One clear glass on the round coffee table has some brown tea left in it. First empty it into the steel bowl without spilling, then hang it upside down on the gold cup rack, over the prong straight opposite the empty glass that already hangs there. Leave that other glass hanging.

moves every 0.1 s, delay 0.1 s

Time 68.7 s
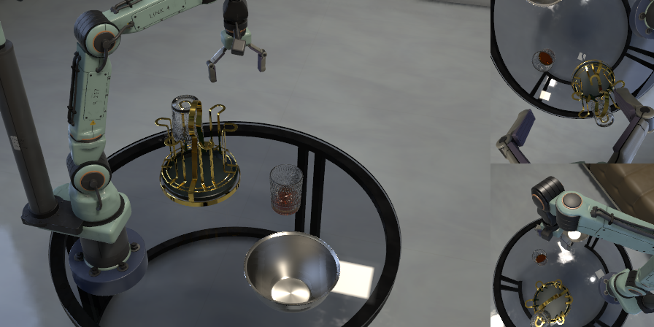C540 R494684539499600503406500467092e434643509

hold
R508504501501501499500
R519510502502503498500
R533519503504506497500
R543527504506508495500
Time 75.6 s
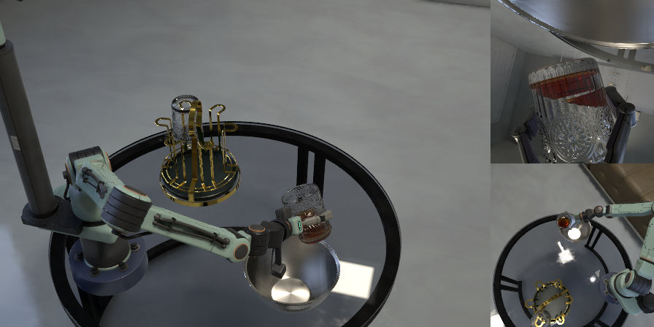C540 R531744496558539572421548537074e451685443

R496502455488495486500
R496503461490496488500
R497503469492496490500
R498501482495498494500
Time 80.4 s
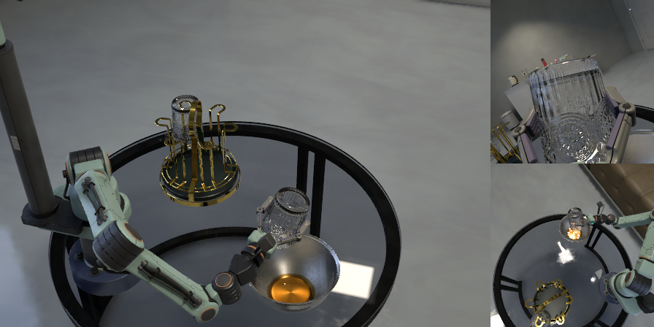C540 R518731488558481579581522446074e447699436

hold
hold
hold
R495496510500497499500
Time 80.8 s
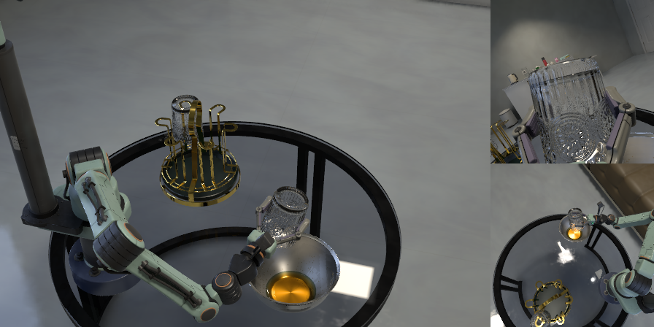C540 R518731488558481579581520445074e447699436

R489491523500493498500e501494502
R483487536500490497500
R479484544500487496500
R477483549500486495500
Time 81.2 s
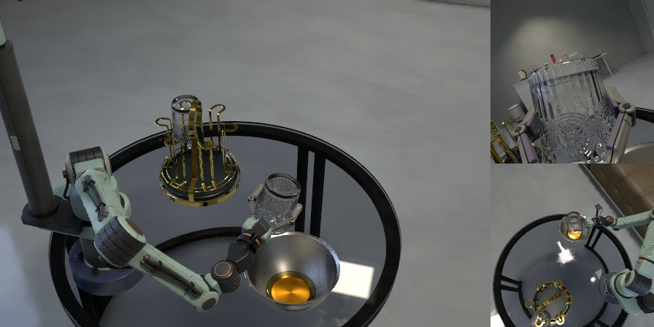C540 R513728497550479584586518453074e447697437

R476483551500485494500
R477483550500484493500
R477484550501484493500
R476486550501483494500
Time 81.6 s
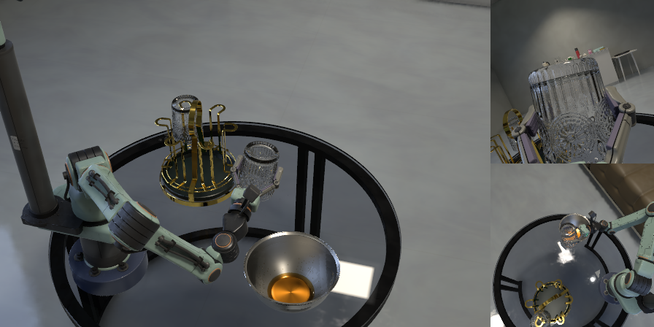C540 R504722516531475592595511471074e453692441

R475488550502483494500
R473492549502483494500e525504515
R472496548503484495500
R470500546503484496500
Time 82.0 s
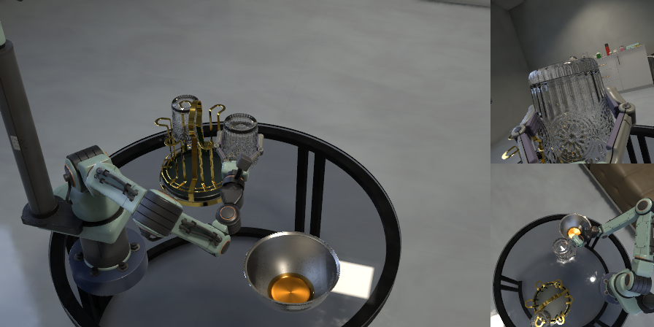C540 R493718534508471595600504493074e462692447

R469505544503485497500
R469509540503487498500
R471511535503490499500
R477511526502493500500
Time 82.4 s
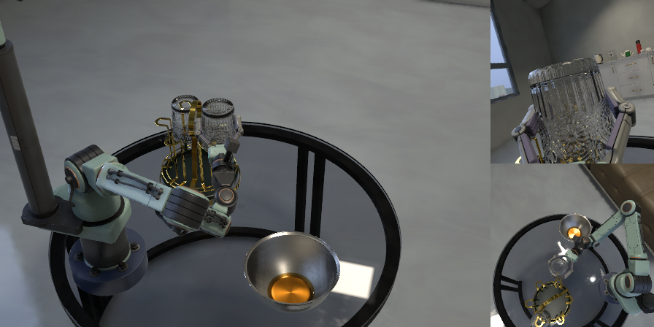C540 R481720550490467594599500511074e473697455

R483508518501495500500
R491505509
hold
hold
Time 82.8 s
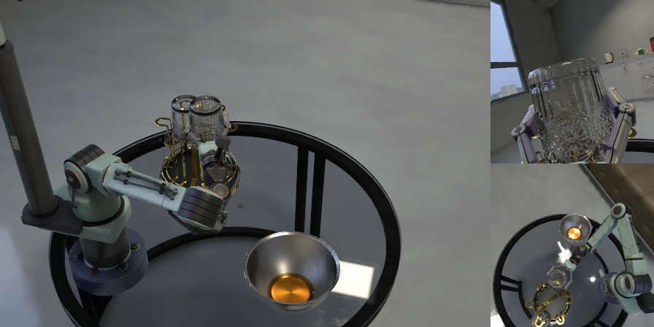C540 R475723556484465592599500517074e479702461

hold
R500506500
R500514500
R500525500
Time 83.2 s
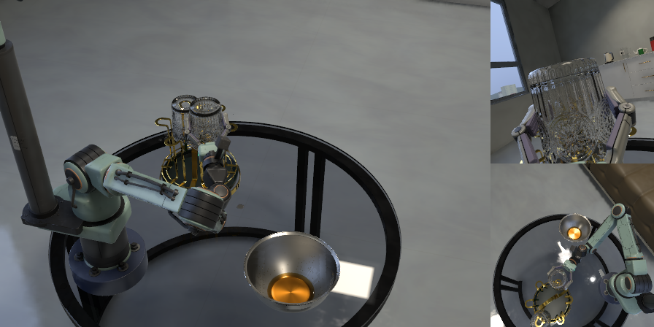C540 R475724556484465593599500517074e479702461

R500532500500499500500
R499536501
R499537501e503534503
R499534501
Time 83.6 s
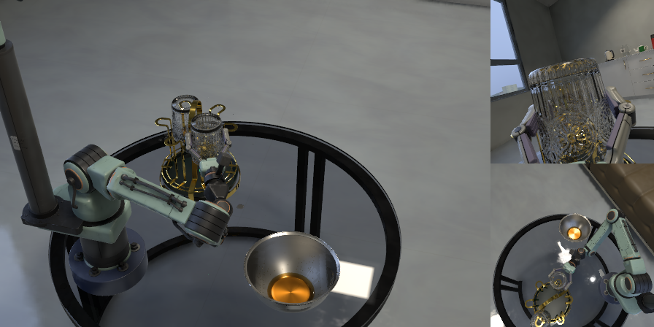C540 R475736556484465592598500518074e481712462

R499531501
R498524502
R499518502
R499511501
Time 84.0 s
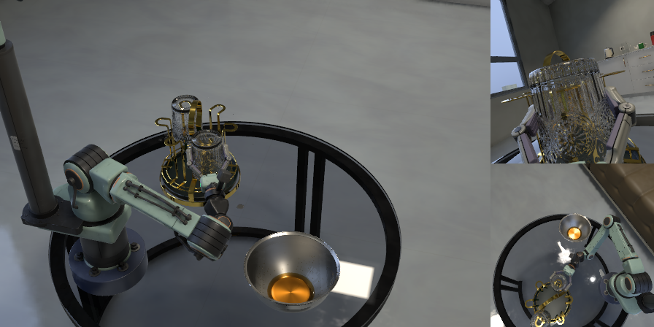C540 R474747556484465592598500518074e481723463

R500507500
hold
hold
R500502500
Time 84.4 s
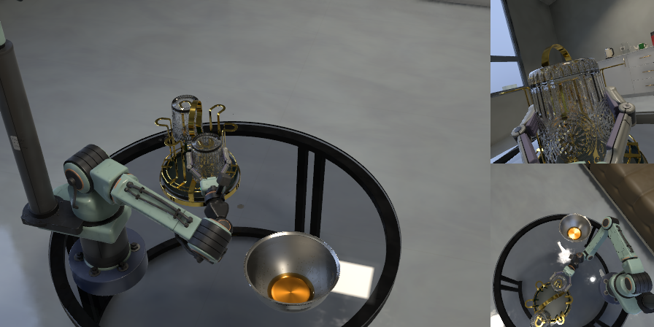C540 R474749557483465592598500518073e481725464

hold
hold
R500500500500500500500
hold
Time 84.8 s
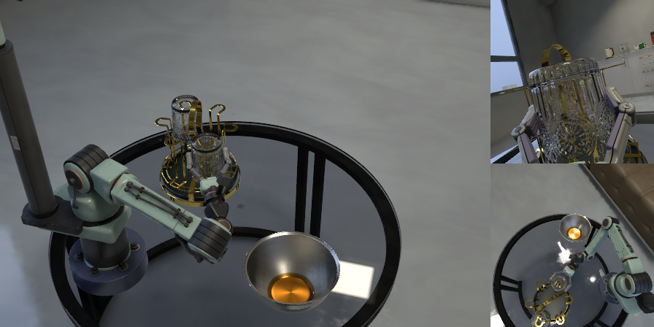C540 R474749557483465592598500518073e481725464

hold
hold
hold
hold
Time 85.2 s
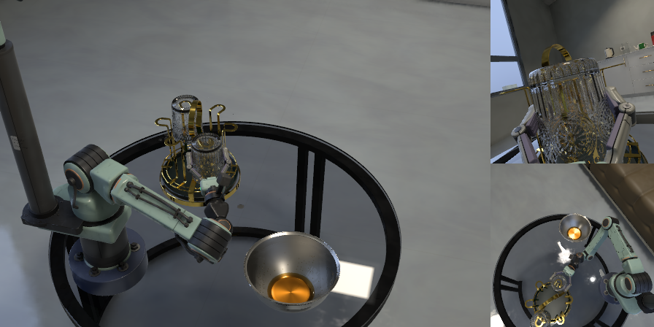C540 R474749557483465592598500518073e481725464

hold
hold
R500500500500500500514
hold
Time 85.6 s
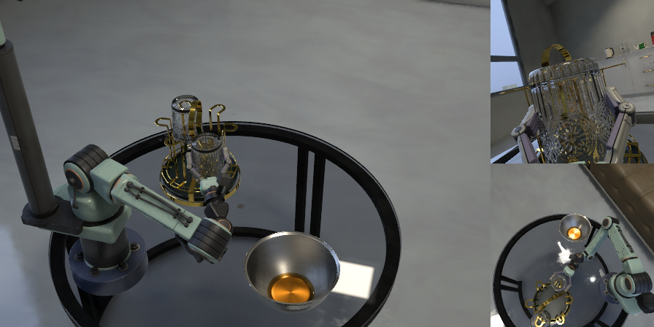C540 R474749557483465592598500518073e481725464

hold
hold
R500499499
R501495495
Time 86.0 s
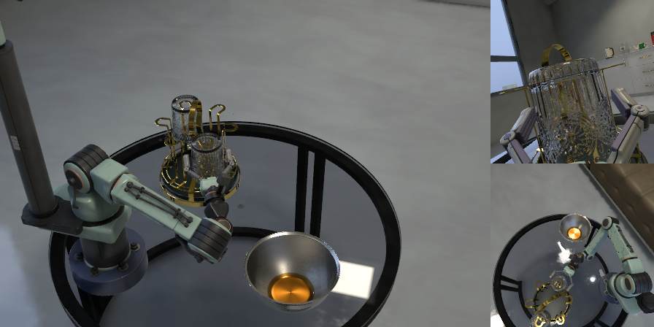C540 R474749557483465592598500518088e481725464

R502488489
R502478484
R502469481500500501505
R503462480
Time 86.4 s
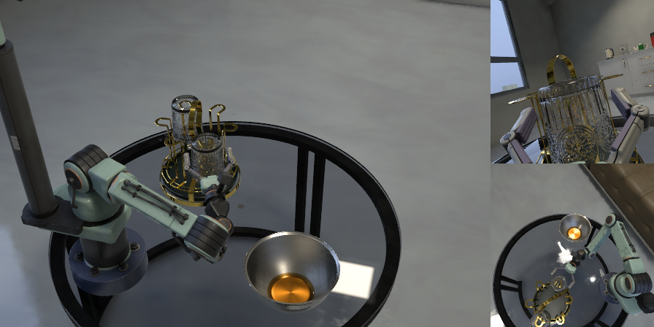C540 R475744552484465592598500517088e480721461

R503459480
R502461484
R501468488
R500481493
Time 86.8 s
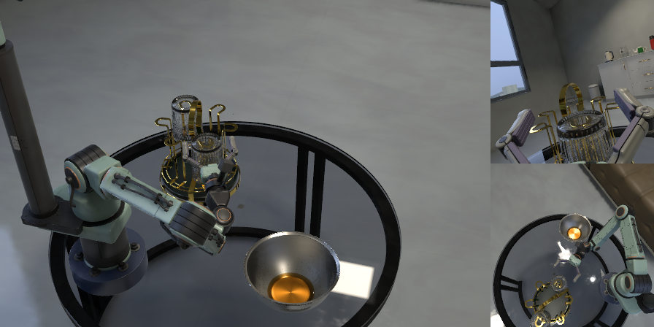C540 R476729545484465592598500518092e475706455

hold
hold
hold
hold
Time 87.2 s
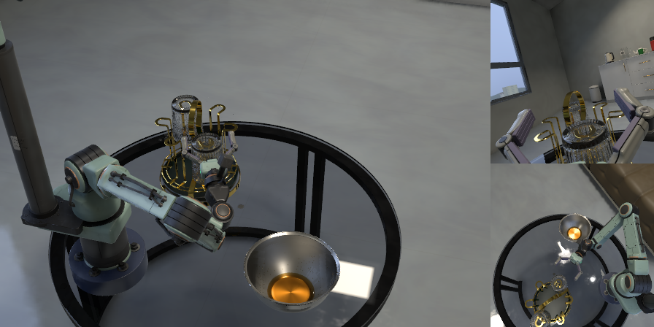C540 R476726544484465592598500518092e473702454

hold
hold
hold
hold
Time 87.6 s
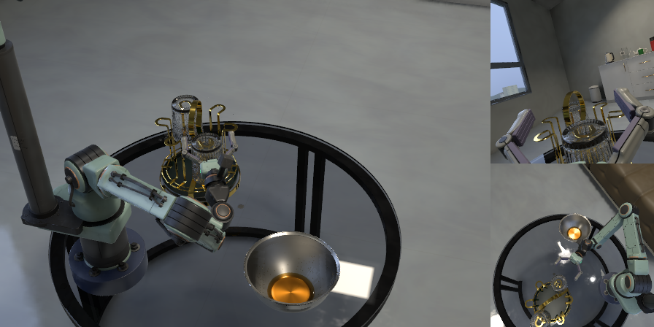C540 R476726544484465592598500518092e473702454

hold
hold
hold
hold
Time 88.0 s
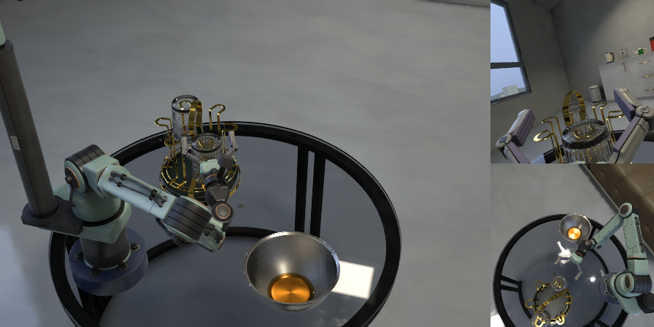C540 R476726544484465592598500518092e473702454

hold
hold
hold
hold
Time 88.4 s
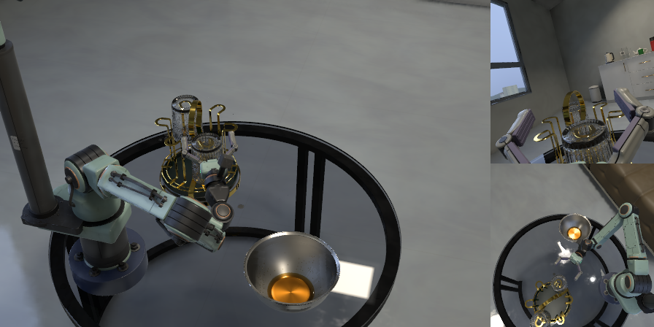C540 R476726544484465592598500518092e473702454

done
